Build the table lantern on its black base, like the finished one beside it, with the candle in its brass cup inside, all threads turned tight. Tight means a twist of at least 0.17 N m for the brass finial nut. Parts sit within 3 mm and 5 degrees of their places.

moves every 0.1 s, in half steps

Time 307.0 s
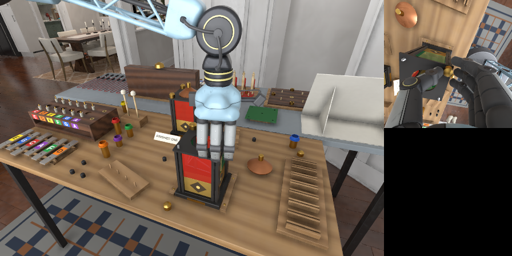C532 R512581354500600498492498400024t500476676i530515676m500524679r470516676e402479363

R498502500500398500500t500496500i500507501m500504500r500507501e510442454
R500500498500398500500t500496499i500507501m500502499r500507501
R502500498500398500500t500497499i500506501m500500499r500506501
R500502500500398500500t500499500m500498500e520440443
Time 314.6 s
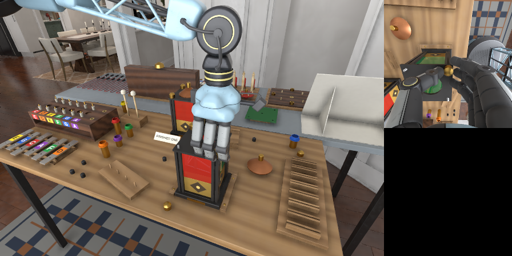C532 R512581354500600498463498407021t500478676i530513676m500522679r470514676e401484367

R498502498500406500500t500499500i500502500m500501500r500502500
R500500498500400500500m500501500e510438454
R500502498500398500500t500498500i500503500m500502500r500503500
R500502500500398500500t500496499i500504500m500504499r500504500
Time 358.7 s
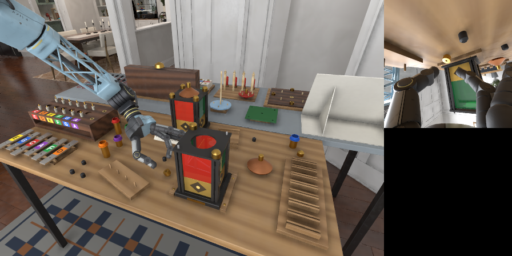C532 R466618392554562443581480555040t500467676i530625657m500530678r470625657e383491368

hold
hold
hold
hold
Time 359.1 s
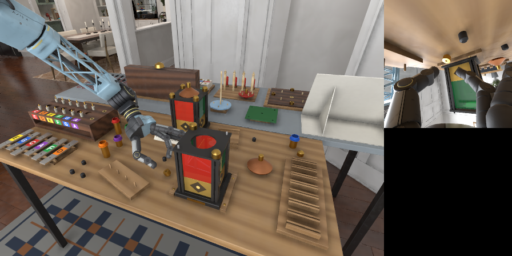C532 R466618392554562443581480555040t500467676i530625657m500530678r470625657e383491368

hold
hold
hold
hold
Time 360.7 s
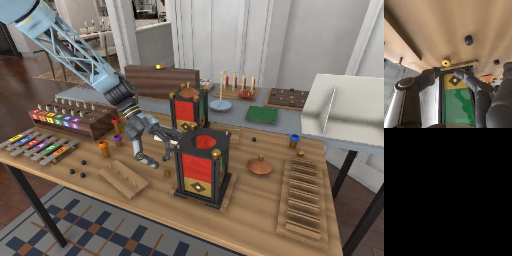C532 R467618391547580463568493573031t500470675i530623658m500525677r470623658e392475359

R508498489520464540500t500500501i500502498m500503501r500502498
R510500488520464540500
R509502493518464540500e590436437
R511500492517466538500i500501500r500501500e583450444
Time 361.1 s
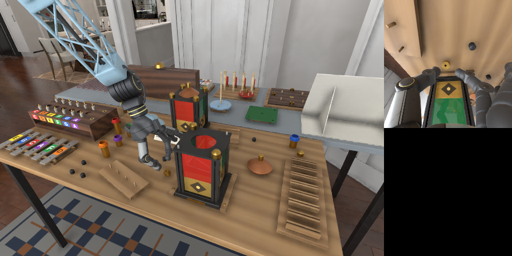C532 R469618390533593481551499586033t500470676i530624657m500527678r470624657e409460347

R509500493517470536500e582458448
R509500493515472532500e586466449
R509502493512474531500e586476453
R507502495512476529500e585482456
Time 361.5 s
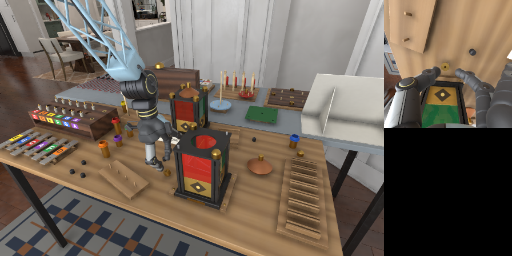C532 R470618389512599497531500595033t500470676i530625657m500527678r470625657e424454338

R511504492512478527500e581488460
R516506486510480525500e578492465
R514506486506486517500e557496474
R509504493503494510500e530498484
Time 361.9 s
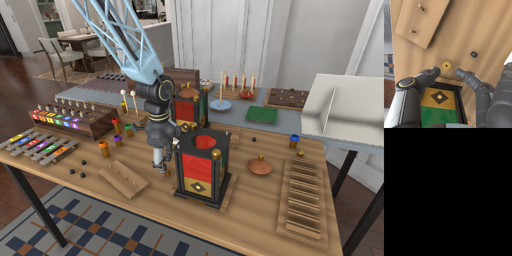C532 R472618387499600503519497598033t500470676i530625657m500527678r470625657e438453332

hold
hold
R500504500
R500506498
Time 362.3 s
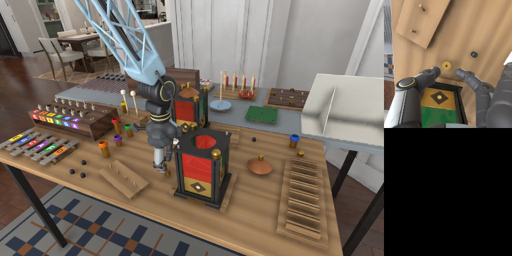C532 R472619387498600503519497598033t500470676i530625657m500527678r470625657e439453331

R502518498
R505528495500500502500
R506536497501500504500
R504536497503500506500
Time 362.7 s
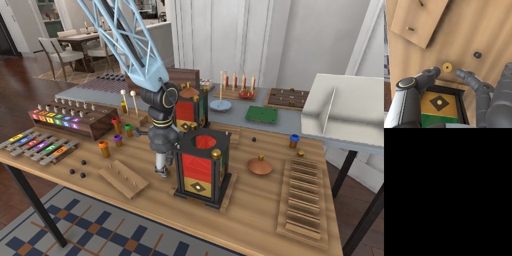C532 R473624386496600504519497598033t500470676i530625657m500527678r470625657e443455333

R502536498503500508500
R502530498501500508500
R502518502
hold
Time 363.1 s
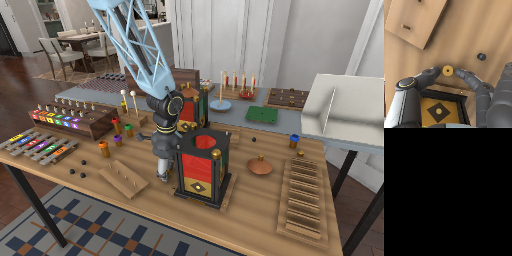C532 R473628386492600504519498598033t500471676i530625657m500527678r470625657e449459335

hold
R498506500t500501500
Rt500504500m500497501
Rt500505500m500496501
Rt500505500m500495500
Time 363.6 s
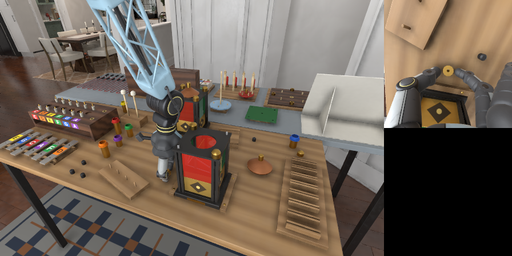C532 R473628386492600504519498598031t500471676i530625657m500526678r470625657e449459335

R498506502t500506500m500494500
Rt500506500m500494500
Rt500506500m500494500
Rt500502499m500498499
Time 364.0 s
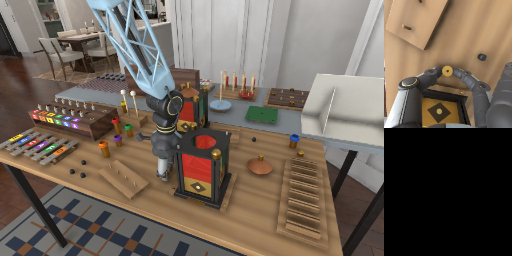C532 R473628386492600503519498598022t500475676i530625657m500520679r470625657e449459335

Rt500505498i500498501m500493497r500498501
Rt500508497i500494505m500487495r500494505
Rt500511496i500491507m500485494r500493506
Rt500510497i500492506r500492506
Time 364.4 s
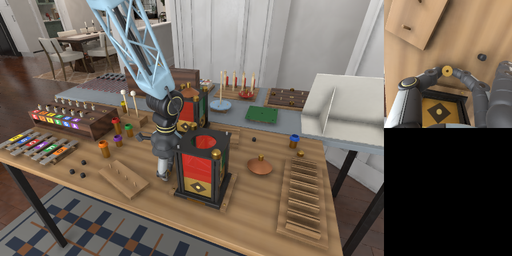C532 R473628386492600504519498598019t500476676i530615665m500518678r470620661e449459335

Rt500510497i500495504r500492506
Ri500498501r500492506
Rr500492505
Rr500492505
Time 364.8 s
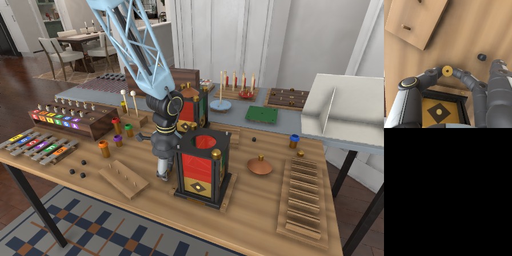C532 R473628386492600504519498598019t500476675i530605672m500518678r470610668e449459335

Ri500503498r500492505
Rr500492505
hold
hold
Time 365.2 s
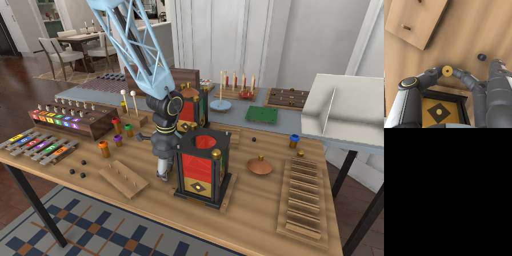C532 R473628386492600504519498598019t500476675i530605672m500518678r470601674e449459335

Rt500507498i500503498r500507496
Rr500507496
Rr500506496
Rr500506496
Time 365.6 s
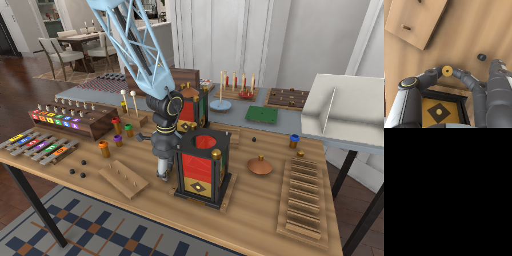C532 R473628386492600504519498598019t500476675i530605672m500518678r470605671e449459335

Rr500506496
Rt500506499r500506496
Rr500506496
Rt500506498r500506496
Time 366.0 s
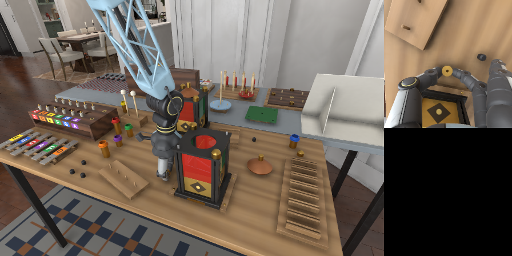C532 R473628386492600504519498598019t500476676i530605672m500518678r470612667e449459335

Rm500487495r500506495
Rr500504497
Rt500505498r500504497
Rt500505499r500505496
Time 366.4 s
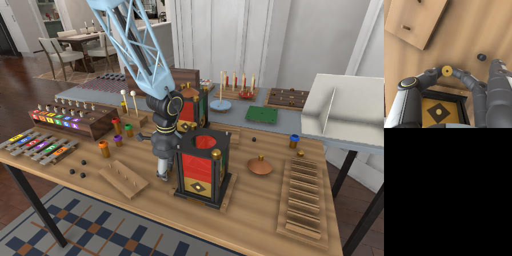C532 R473628386492600504519498598019t500475675i530605672m500518677r470621661e449459335

Rr500502498
R498504500r500502498
R498500500r500502498
R498498500t500505499r500504497
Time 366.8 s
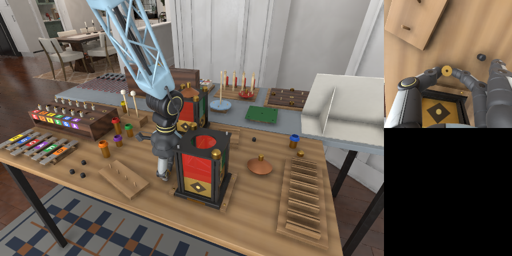C532 R473628386492600504519498598019t500475676i530605672m500517677r470623658e449459335

R498494500m500488496r500504497
R496490501m500490496
R492488501t500507498r500502498
R488486504499502496500r500501499
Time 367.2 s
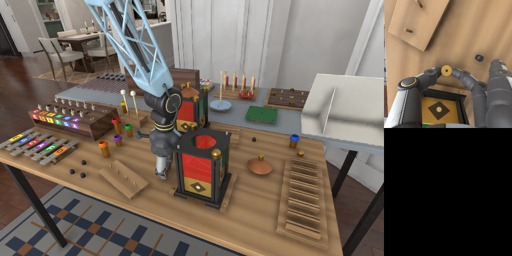C532 R472626386492600504519497598019t500474676i530605672m500516677r470626655e448457334

R483482506500506486500e445478500
R477478509499510478500e422476503
R473480512497514476500e411482511
R476488514493518479500e408494521
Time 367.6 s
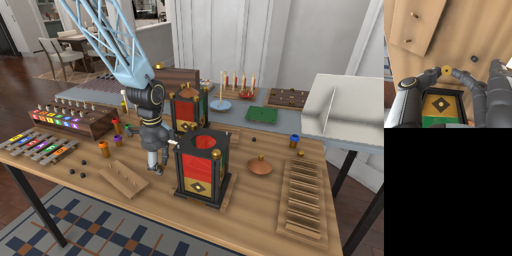C532 R468622388504600504525496597019t500474676i530605672m500516677r470627655e435454335

R476494516491522479500e409502527
R474498518491526477500e409510531
R472500518489530477500e412516533
R471500520488532475500e416522534
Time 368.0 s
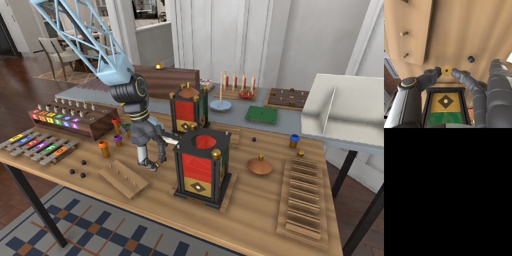C532 R463621391519598494543497590019t500474676i530605672m500516677r470627655e419456341

R469500523486534474500e416528536
R469500523486534474500
R469502523486534474500
R469502523486534474500
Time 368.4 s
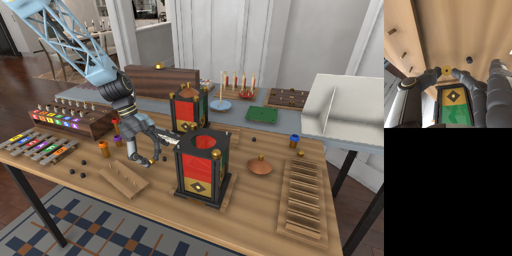C532 R457620395533592479563495578019t500474676i530605672m500516677r470627655e402463349

R471502522486534474500
R475504522482532476500
R482508519477530477500
R484512518473530480500
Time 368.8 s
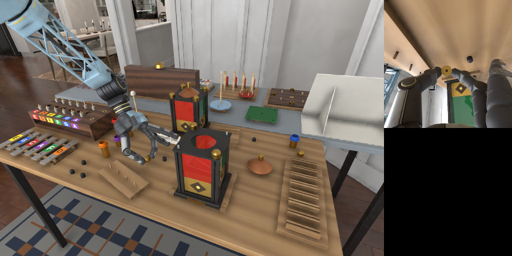C532 R453620399540582460578493563019t500474676i530605672m500516677r470627655e389475358

R486512518473530480500
R488512518473528482500
R488512518473528482500
R492522513478524485500
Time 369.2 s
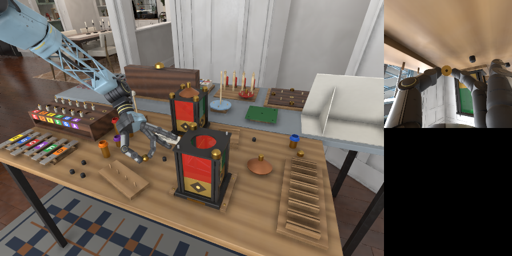C532 R450622401540569440587492549019t500474676i530605672m500516677r470627655e385493369

R495532509486514490500
R500530502493506497500
hold
hold
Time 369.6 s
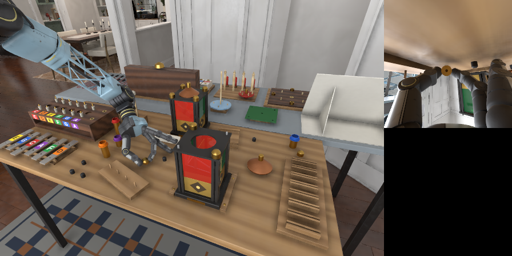C532 R450626402539563433590491544019t500474676i530605672m500516677r470627655e385502375

hold
hold
R500504500502500498500
R500504500503500493500
R498506500503500492500
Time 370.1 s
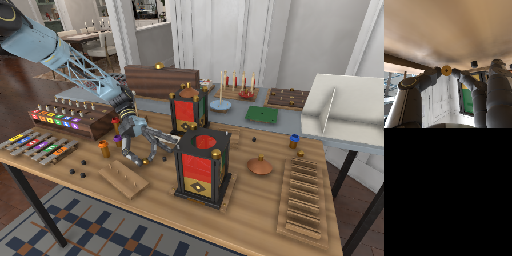C532 R450626402539564434589490544019t500474676i530605672m500516677r470627655e384502374

R500508500
R500510498502500498500
R502508498
R500508498
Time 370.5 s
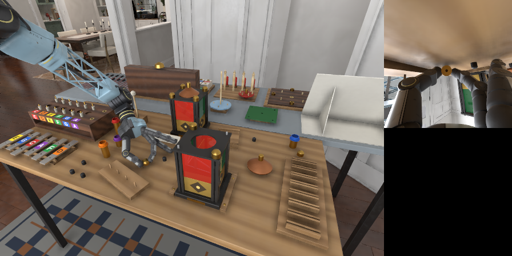C532 R450628402542563435589486543019t500474676i530605672m500516677r470627655e383503374

R500508500
R500508500
R500502500
Rt500505499
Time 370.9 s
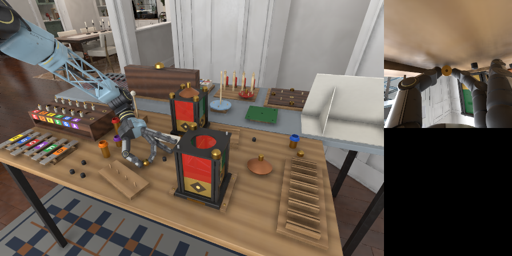C532 R450628402541563434589487543018t500474676i530605672m500516677r470627655e383504375

hold
hold
hold
hold
Rt500503499i500502499m500494498
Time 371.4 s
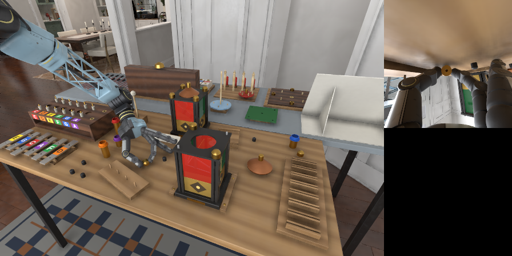C532 R450628402541563435589486543019t500474676i530605672m500516677r470627655e383503374

Rt500501500i500501500m500499500
Rt500499500m500501500
hold
Rt500498500m500501500
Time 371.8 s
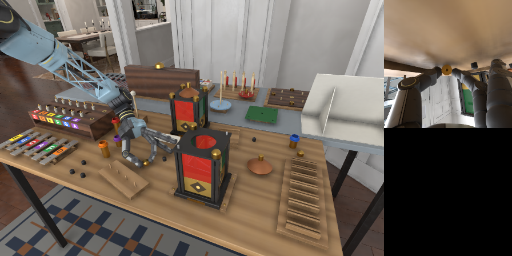C532 R450628402541563435589486543021t500474676i530605672m500518677r470627655e383503374

Rt500498500
Rt500494500i500502499m500505500
Rt500493500i500509494m500508500r500499501
Rt500493500i500507495m500508500
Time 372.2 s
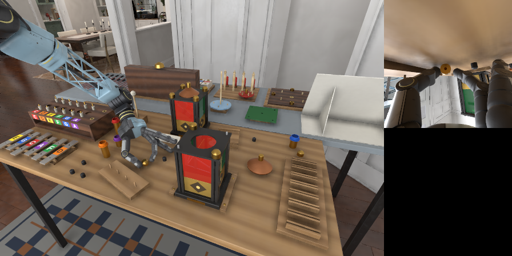C532 R450628402542563435589486543028t500471676i530608671m500522677r470626655e383503374

Rt500494500i500512491
Ri500508494r500499501
Ri500509493
Ri500507494
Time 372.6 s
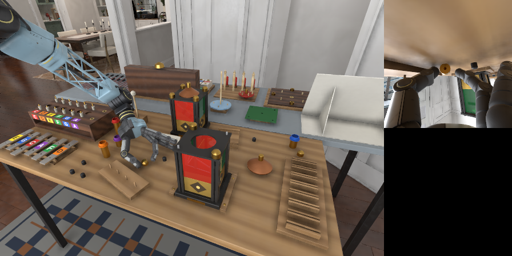C532 R450628402541563435589487543037t500467676i530620661m500527678r470625656e383503374

hold
Ri500504497
Rt500499500
hold
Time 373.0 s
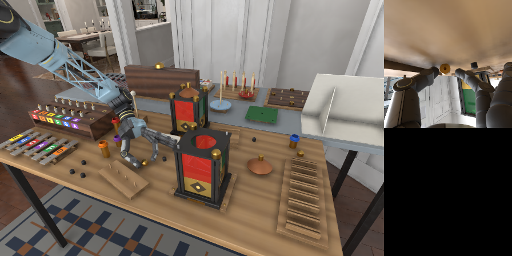C532 R450628402541563435589487543037t500467675i530624657m500527678r470625657e383503374

Rt500499501
hold
Rt500499501
R498500498t500500501
R496496499
R495488495511496508500e491458477
R499480492527492518500t500502500e500414456
